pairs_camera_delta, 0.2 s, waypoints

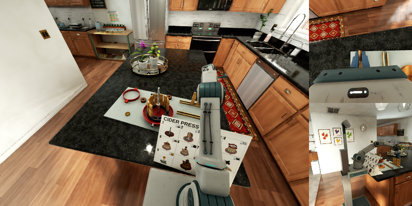R 474 -66 845, 50 70 51, -26 68 -69, 8. Base. Head 11 44. Camera 713, 0 -72 -70

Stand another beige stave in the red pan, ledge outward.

position x=-21 y=+8 z=-27 rotation rx=-0.3 ry=-7.3 rz=-7.0 grip=-8 | base forward=+0 left=+0 turn_left=+0.0
